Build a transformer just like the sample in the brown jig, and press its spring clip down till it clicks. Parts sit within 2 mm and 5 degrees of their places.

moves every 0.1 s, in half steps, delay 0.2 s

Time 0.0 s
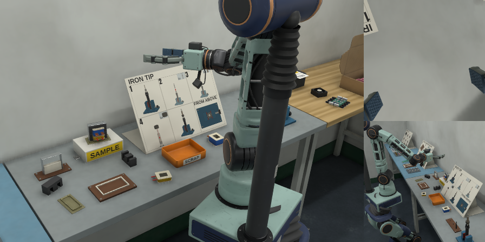C529 R479621579408506538462484409138e548565481

hold
R499502499501498499500
R488508495504496496500
R475520488511490488500
R462534479517482478500
R451546471524474471500
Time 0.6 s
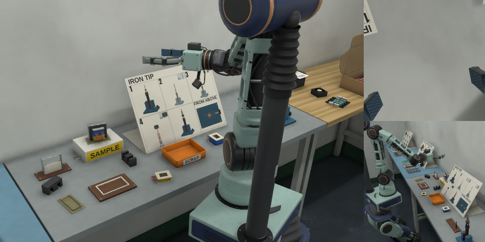C529 R476623577406509534465490407138e547565483

R440558459534464466500
R431572448542454463500
R431582439549448461500
R432588429558438461500
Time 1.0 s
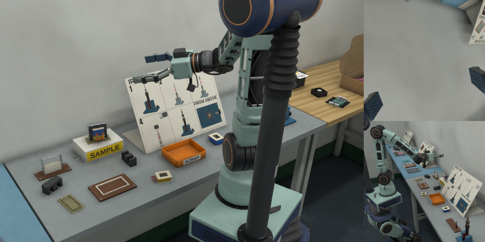C529 R464635569405526514491520402138e545565490

R434594421566426463500
R440598418572416466500
R445598417577410473500
R453594421577404481500e450514543
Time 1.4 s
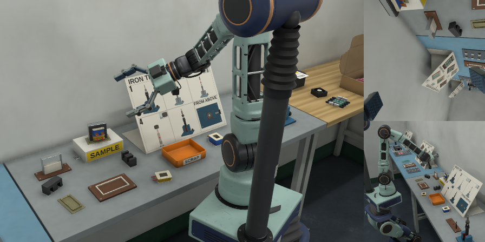C529 R449656552416552484549558434138e539566501

R456594424576396488500e441518541
R457590428576390494500
R459582435572388501500
R455574440567386507500
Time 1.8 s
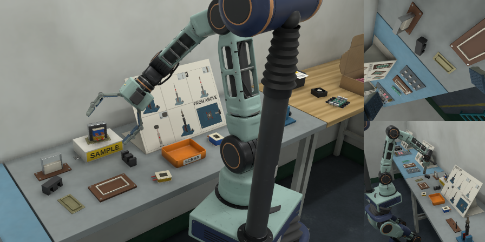C529 R439676536443575466572566524138e527570510

R452568445560390512500
R451560447554394515500
R451552450550400516500e442524501
R450544454542408517500e445522495
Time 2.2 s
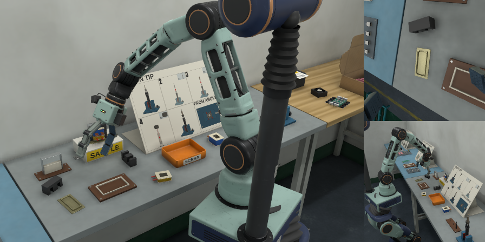C529 R429692523467588466513540591138e514576515

R451538455536418517500
R456530459530428514500
R463522463523440513500
R469518472517454511500
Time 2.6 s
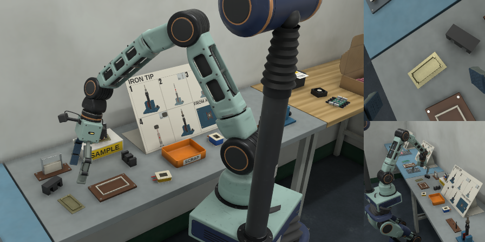C529 R419700513476593473451512586138e503581514

R479512478512468508500
R487506488509484505500
R496502496503494503500
hold
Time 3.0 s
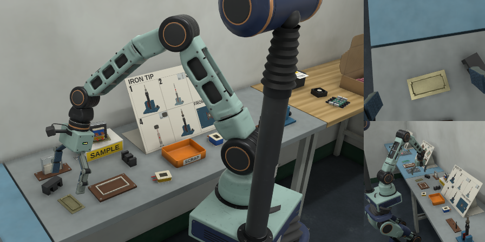C529 R414703509477594477429500571138e498583513

hold
hold
R503522500500502500460
R506546503
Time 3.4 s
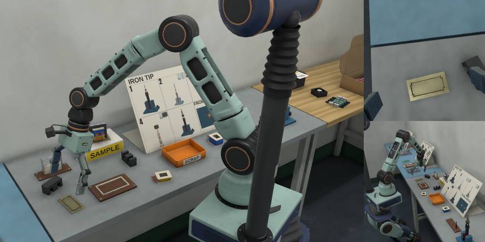C529 R414703509477594476429500570138e498583513

R507560504500502500500
R509560502
R504546501
R500528500
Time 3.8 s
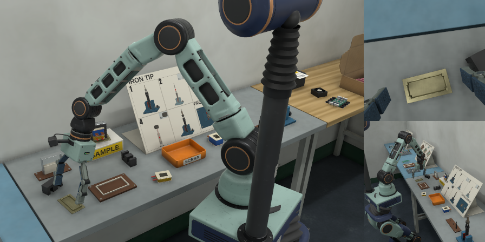C529 R415715509476594476430500571104e494588517

R500514500
hold
hold
R500500500500502500465
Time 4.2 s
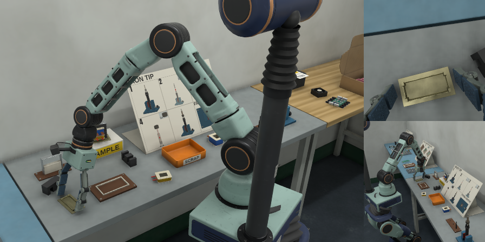C529 R415719509476594476430500571098e493590518

hold
R500500500500500500500
hold
hold
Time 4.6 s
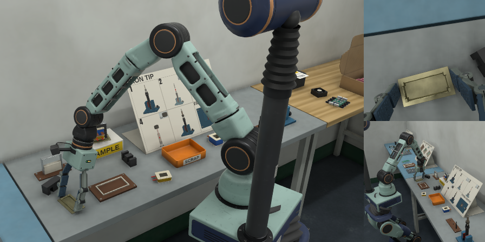C529 R415718509476594477430500572077e493589518

hold
hold
hold
R500480500
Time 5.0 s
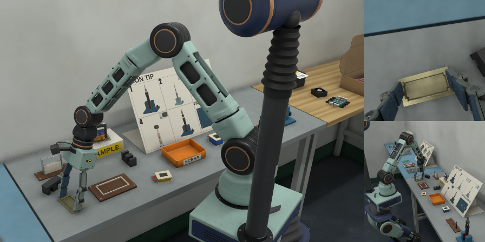C529 R415718509476594477430500572075e493589518

R501456501500504500500
R512438508500518500500
R523440516500534500500
R531460523500550500500
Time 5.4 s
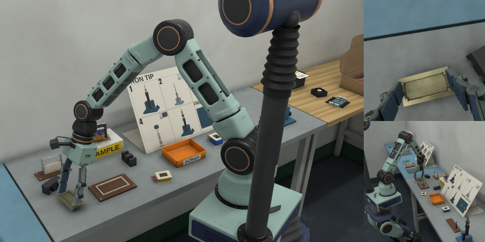C529 R416711510475594478435500576075e497585515

R537486525500560500500
R538500529501562499500
R538500529500562497500
R538498529499562499500
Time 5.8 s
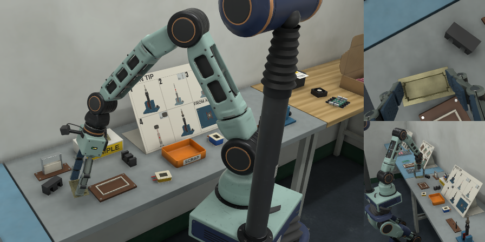C529 R424706515468594491471500596075e506577506

R539500528500562500500
R539500528501562499500
R539500528501562499500
R539500528501562499500
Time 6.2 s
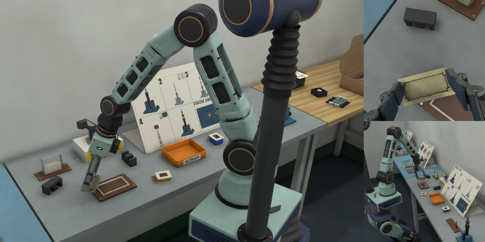C529 R432706522467594506519501598075e509573497

R539500528501562499500
R537500528501562499500
R537506528501560499500
R529516521501548499500
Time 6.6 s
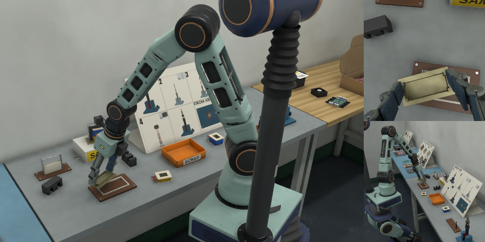C529 R441706528473594520561500579075e509573485

R522528515500532500500
R512530508500516500500
R504526504
R500518500
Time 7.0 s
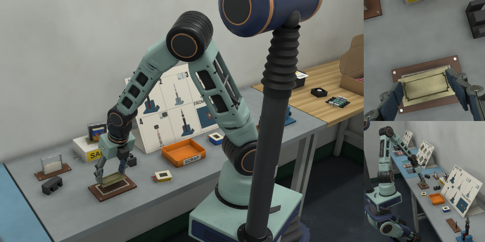C529 R445710531480594526580500561075e503576480

R501512499500500500500
R501506499
hold
hold
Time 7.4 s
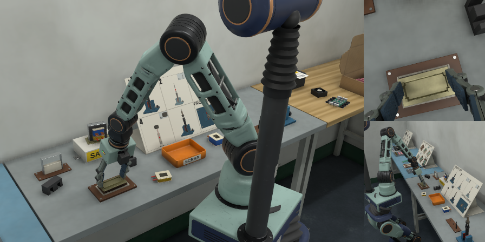C529 R445714531480594527580500560075e501577480

hold
R500502500499502499500
R499506501499504499500
R499508501
R499508499
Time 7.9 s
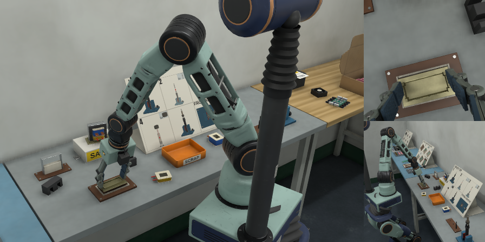C529 R445714532481595526581500559075e500578480

R500508500
R500506500
hold
R500502500
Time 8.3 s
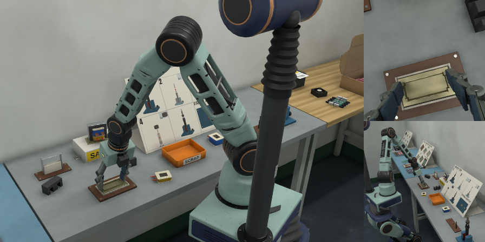C529 R445716532481595526581500559075e498578481

hold
hold
R500502500500500500515
hold
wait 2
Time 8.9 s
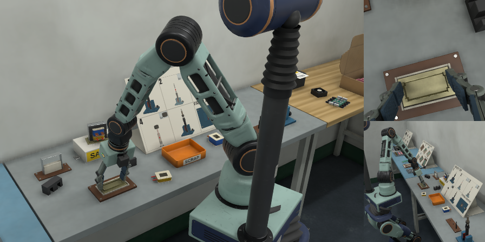C529 R445716531481594526581500559079e498578481

hold
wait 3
R500478500
R501454501500498500500
R505446515500482500500
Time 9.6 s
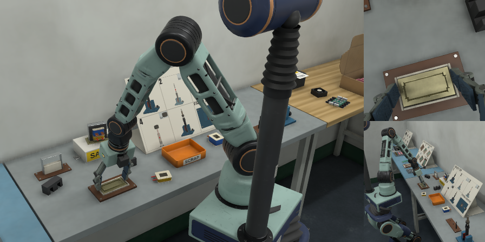C529 R445716532481595526581500559090e499578480

R508454532499464499500e553474546
R512470546499450499500e544480562
R512486549500444500497e531488567
R512492552501442501500e526494567
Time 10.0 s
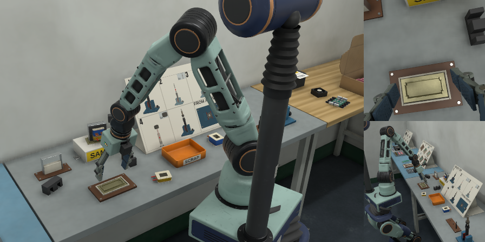C529 R447705536477595522568500573090e510572488

R512492552500442500500e526500567
R514492550500440500500e521504566
R515494555500438500500
R515494557500436500500
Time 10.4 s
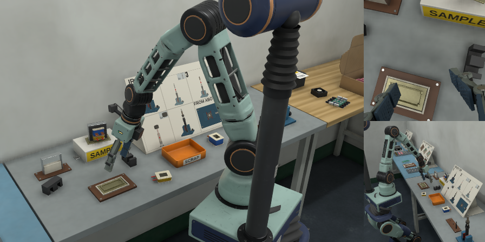C529 R449703547469595510532500595087e515572503

R515492557500434500500
R515494555500436500500
R517494556501436501500
R515498552501442501500
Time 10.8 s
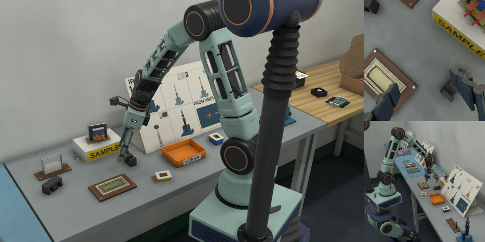C529 R452702559468595494484500599087e516576516

R513502545500450500500
R508512532500462500500
R507522520500478500500
R502520507500490500500
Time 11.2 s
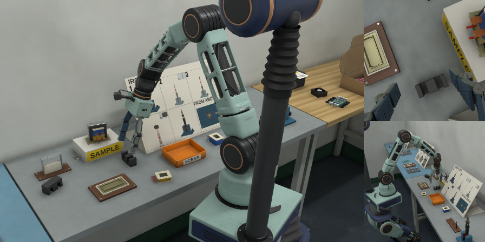C529 R455702570473595482445500584087e514581527

hold
R500502500
hold
hold
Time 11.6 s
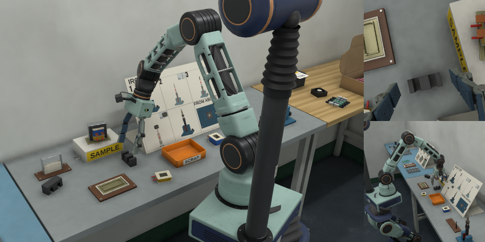C529 R456705571474595480439500579087e513583530

R501512499
R504528498500502500500
R504540498
R503542500
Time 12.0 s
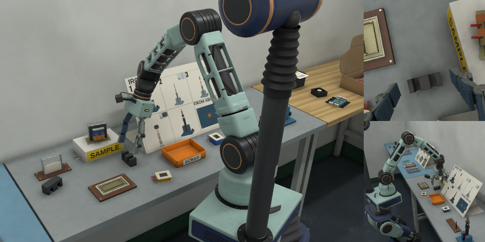C529 R456706571474595480440500580087e513584531

R501534499
R501524501
R501514501
R500506500
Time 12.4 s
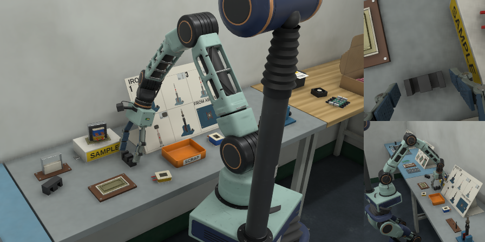C529 R457714571474595480440500580087e511587534

hold
R500498500500502500465
R500500500
hold
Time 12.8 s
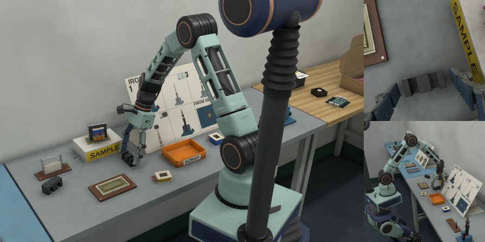C529 R457716571474595480440500580087e511587534

hold
hold
hold
hold
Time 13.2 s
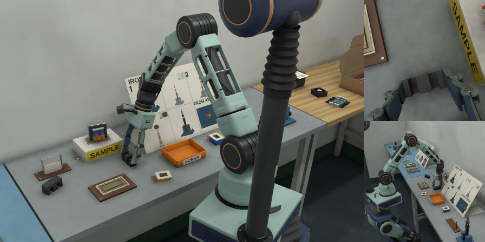C529 R457716571474595481441500581065e511587534

hold
R500478500
R500456497500502500500
R497440486501516501500
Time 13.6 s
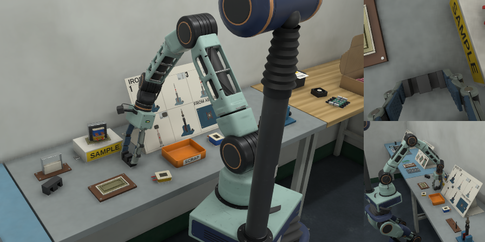C529 R457715571474595480441501581064e512587534

R492440471500532500500
R488458457500546500500
R486484450500554500500
R486496447499558499500
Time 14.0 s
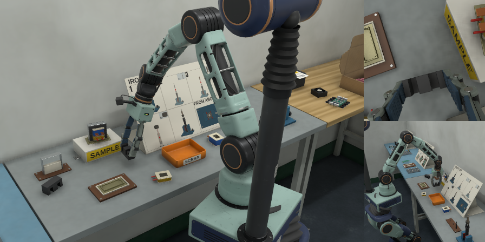C529 R455703567471595486455499589064e516578522

R486498447499558499500
R485498445500558500500
R486498447500558500500
R486496447499560499500
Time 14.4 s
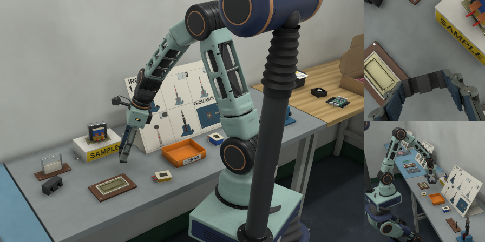C529 R452703555468595500498500600064e517573509

R486496447499560499500
R486498450500556500500
R488498451500554500500
R488500451500552500500
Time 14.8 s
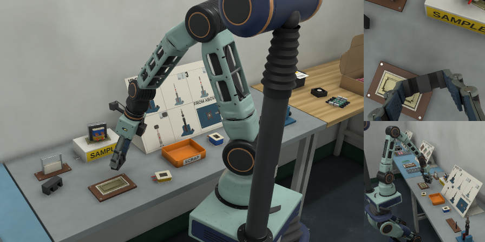C529 R450702544471595513541500591064e515571495

R488502448500554500500
R488510457500546500500
R490522469499534501500
R495528485499518501500
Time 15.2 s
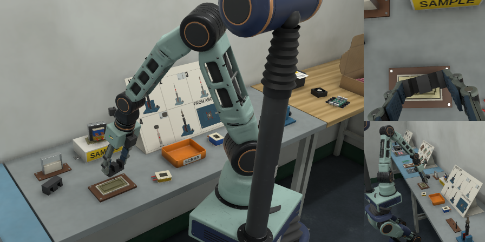C529 R447703533478595524573499568064e510572480

R500524494
R501518499
R501512499
R500506497
